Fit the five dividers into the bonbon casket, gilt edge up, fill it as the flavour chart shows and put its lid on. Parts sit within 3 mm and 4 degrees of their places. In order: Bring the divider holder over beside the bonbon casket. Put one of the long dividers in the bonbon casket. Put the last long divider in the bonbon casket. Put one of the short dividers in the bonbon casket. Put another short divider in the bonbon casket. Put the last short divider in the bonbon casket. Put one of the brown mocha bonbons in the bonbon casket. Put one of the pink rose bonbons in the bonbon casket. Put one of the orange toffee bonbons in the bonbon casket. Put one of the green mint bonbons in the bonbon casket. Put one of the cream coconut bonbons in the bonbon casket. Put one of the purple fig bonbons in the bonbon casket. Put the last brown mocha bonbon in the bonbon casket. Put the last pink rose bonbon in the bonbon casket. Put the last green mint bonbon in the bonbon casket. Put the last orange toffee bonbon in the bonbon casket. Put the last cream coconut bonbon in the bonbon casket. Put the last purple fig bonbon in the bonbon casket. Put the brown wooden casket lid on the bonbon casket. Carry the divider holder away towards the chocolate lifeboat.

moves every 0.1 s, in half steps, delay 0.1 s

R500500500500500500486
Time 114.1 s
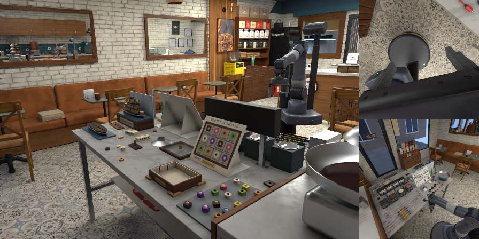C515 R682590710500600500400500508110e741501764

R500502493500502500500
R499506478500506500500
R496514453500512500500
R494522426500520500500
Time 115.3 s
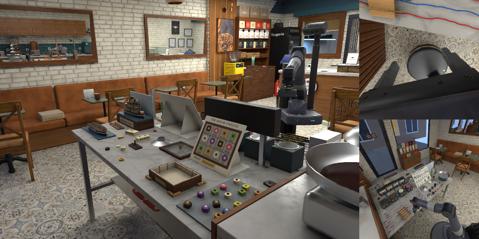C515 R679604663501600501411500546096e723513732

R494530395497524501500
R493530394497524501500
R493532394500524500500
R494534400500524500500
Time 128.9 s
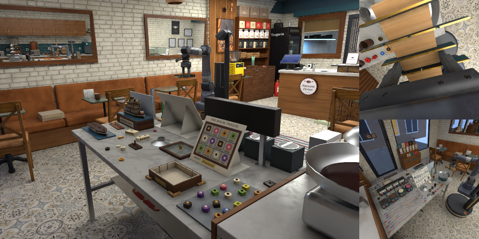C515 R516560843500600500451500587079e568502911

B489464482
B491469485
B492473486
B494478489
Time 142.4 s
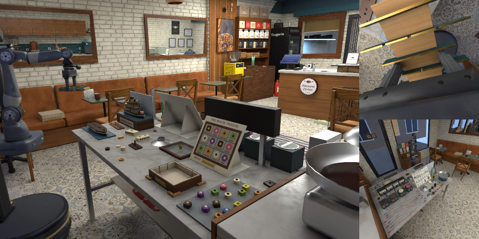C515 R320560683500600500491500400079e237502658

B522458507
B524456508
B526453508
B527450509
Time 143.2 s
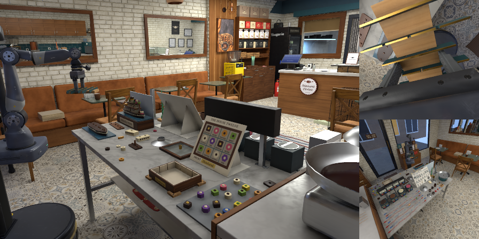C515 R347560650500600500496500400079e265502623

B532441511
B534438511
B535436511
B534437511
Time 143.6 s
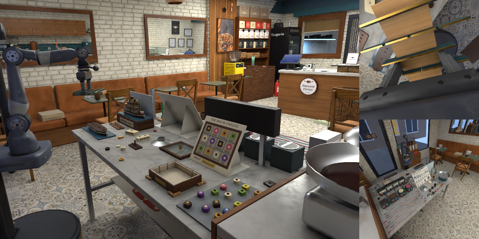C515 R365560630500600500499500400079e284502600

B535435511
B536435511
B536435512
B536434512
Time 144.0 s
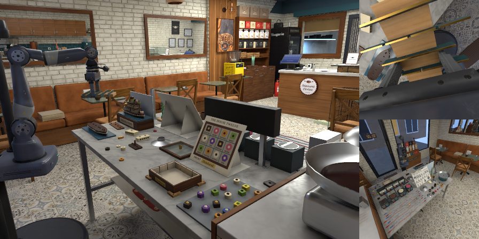C515 R385560610500600500502500400079e305502577

B536434511
B536433512
B536433512
B535435511
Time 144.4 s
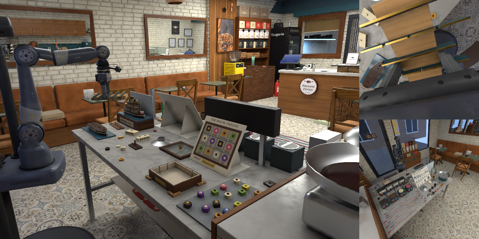C515 R406560589500600500506500400079e327502554

B535436511
B535435512
B534437511
B533439511
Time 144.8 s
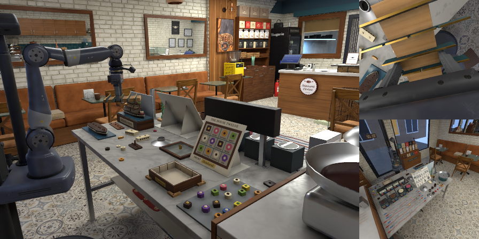C515 R428560570500600500509500400079e350502532

B533441511
B532442510
B531443510
B529446509
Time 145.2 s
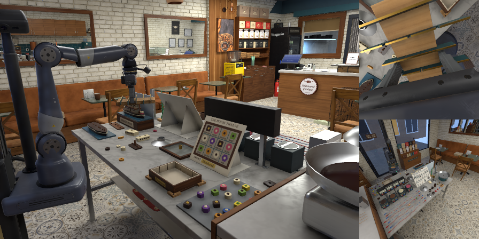C515 R448560553500600500513500401079e371502512

B528448509
B527450509
B526452509
B524456508
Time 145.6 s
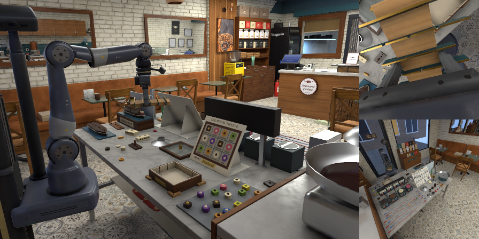C515 R466560539500600500515500401079e391502496

B522459507
B520462506
B519464506
B517468506
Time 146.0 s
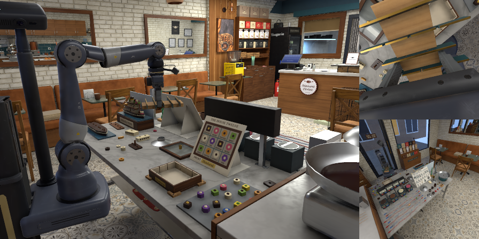C515 R480560529500600500517500402079e406502483

B516471505
B514474505
B512478504
B510482503
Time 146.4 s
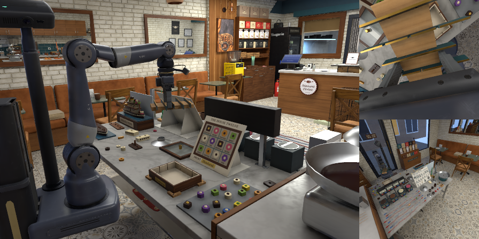C515 R490560521500600500519500402079e418502474

B508485502
B506489502
B504492502
hold
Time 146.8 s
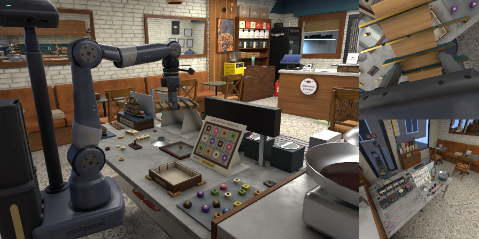C515 R495560518500600500520500402079e424502470

hold
hold
hold
hold
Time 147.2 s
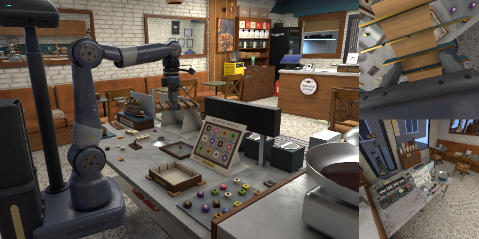C515 R495560518500600500520500402079e425502469

E503500
E517500
E543499
E575498
E606497
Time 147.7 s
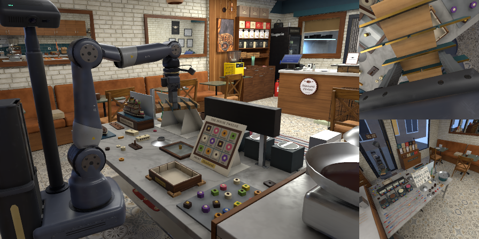C515 R495560518500600500520500402079e425502469

E631497
E647496
E654496
E650496
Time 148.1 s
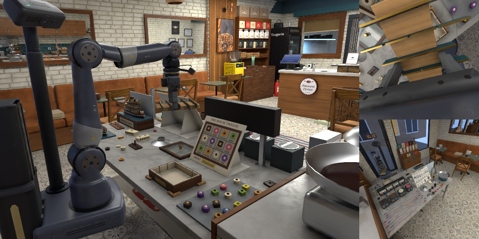C515 R495560518500600500520500402079e425502469

E636497
E613497
E582498
E547499
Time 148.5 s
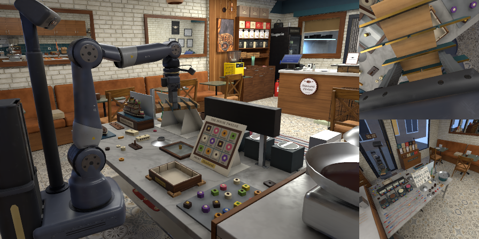C515 R495560518500600500520500402079e425502469

hold
hold
hold
hold
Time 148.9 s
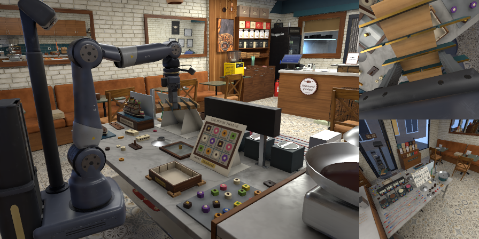C515 R495560518500600500520500402079e425502469

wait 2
R493508506500494500500
R486522514500486500500
R473542524500476500500
R464558535500466500500
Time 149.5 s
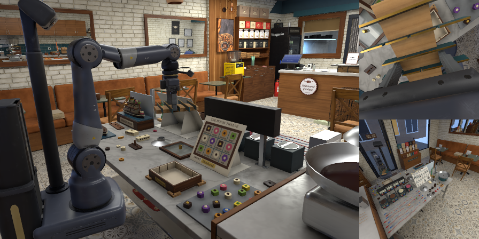C515 R493564520500600500527500404079e424502469

R458568541500462500500
R457572543500462500500
R456572545502462501500
R456570545502462501500
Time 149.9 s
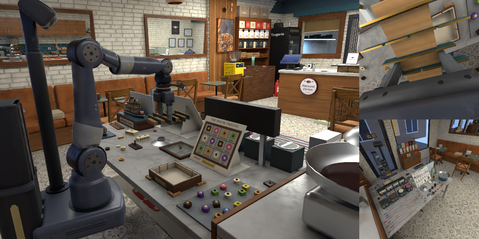C515 R484579529500600500553500415079e424502471

R457570543501462498500
R458570541501462498500
R457572543502462501500
R457570543502462501500
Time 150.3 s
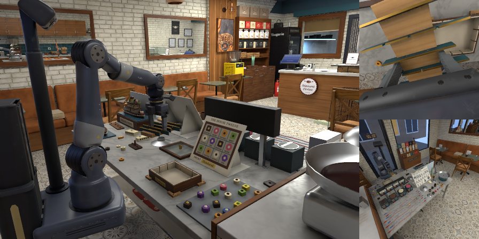C515 R474595539501600500575499434079e426502476

R457572543500462500500
R457572543500462500500
R460572540502462501500
R463574537502462501500
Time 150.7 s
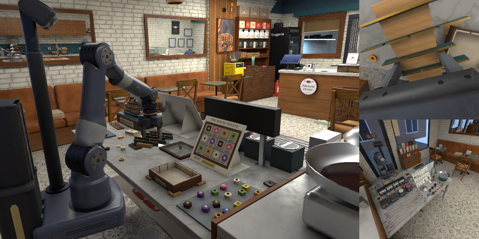C515 R465612549500600500591500458079e429505486

R468580532500464500500
R474582526500468500500
R483580515500476500500
R493570506502488501500
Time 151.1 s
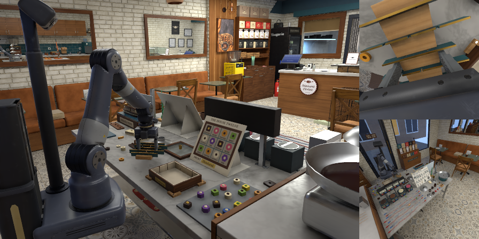C515 R458630555500600499599500483079e433510499

R497550501502496501500
R501530498
R501518498
R501510498
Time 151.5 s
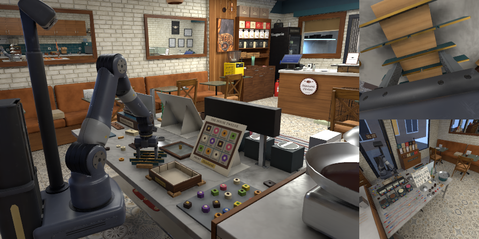C515 R458640556500600500599500486079e436514507

R499506497
R499506497
hold
hold
R499504497500500500516
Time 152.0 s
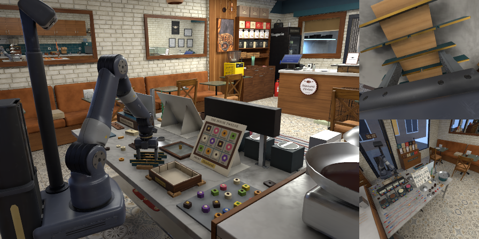C515 R458641556500600500599500486079e436515508

R499502497
R501488498
R501472498500500500460
R501466498500500500460
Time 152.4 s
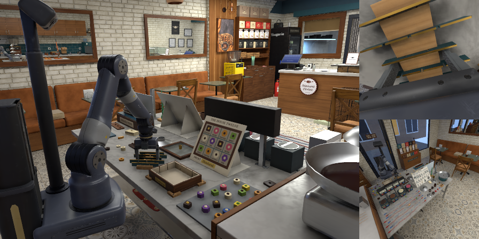C515 R457641556500600500599500486095e436515508

R499468497500500500460
R499478497500506500460
R501486498500514500460
R501490498502522501460
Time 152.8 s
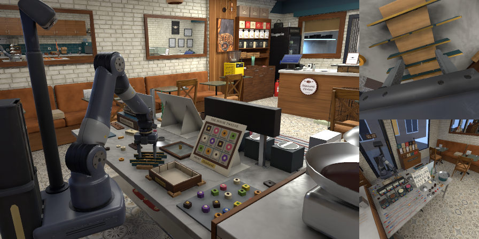C515 R457635556500600500599500485064e434512504

R501490498502530501465
R499490497500536500500
R499490497500538500500
R499490497500538500500
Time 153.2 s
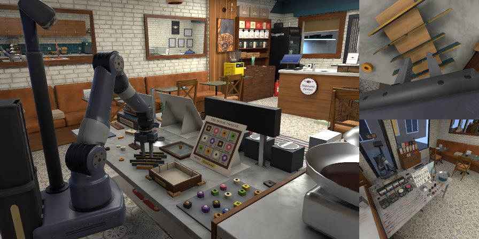C515 R457633556500600500593500464028e434512503

R501490496500536500500
R501490498500536500500
R499490497500536500500
R500490496500536500500
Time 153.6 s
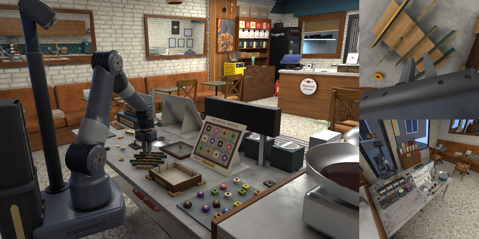C515 R458631556500600500580500439020e433511501

R500490496500536500500
R500490496500536500500
R500490496500538500500
R500492494500536500500
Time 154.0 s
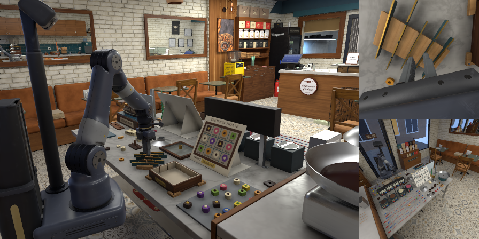C515 R457629555500600500560500420020e433510500

R499492491500536500500
R499494491502536501500
R499498491502536501500
R500500489500538500500
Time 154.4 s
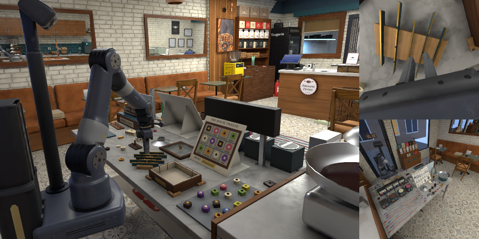C515 R457628554500600500535500406020e432509498

R498500488500538500500
R499502491500536500500
R499506493500534500500
R500508494500532500500
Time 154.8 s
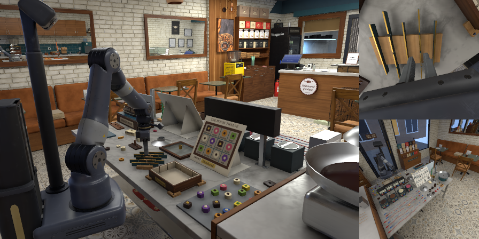C515 R457628552500600500508500400020e432509497

R500508496500528500500
R499508497500518500500
R499508497500508500500
R501506498
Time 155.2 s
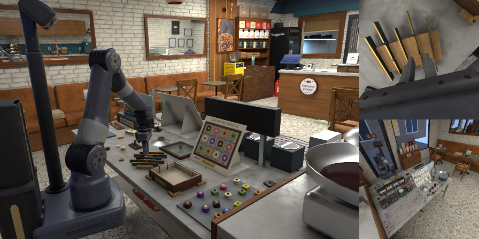C515 R457630552500600500488500401020e432509498

R501504498
hold
hold
hold
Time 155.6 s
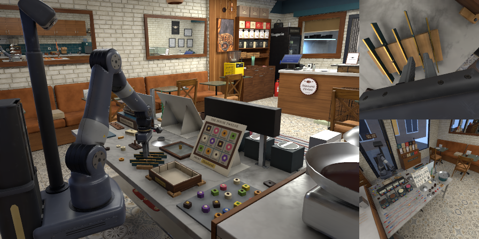C515 R457631552500600500487500401020e433510499

R501514498
R501528498
R501534498
R501528498
R501516498
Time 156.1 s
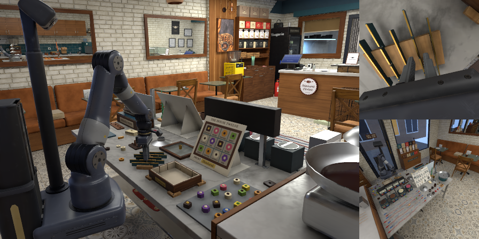C515 R457636552500600500487500401020e434512502

hold
hold
R499498497500500500495
hold
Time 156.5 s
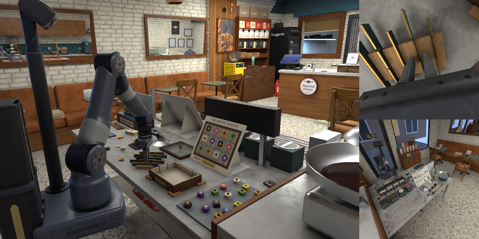C515 R457638552500600500487500401020e435512504

R501500498500500500495
hold
R501498498500500500497
hold
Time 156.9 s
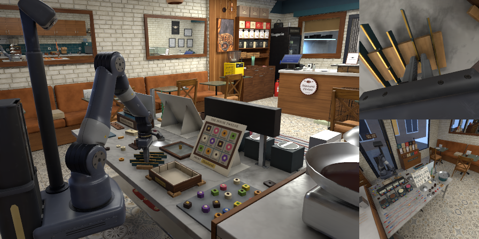C515 R457638552500600500487500401011e435513504

R499498497502500501497
hold
R501500498
hold
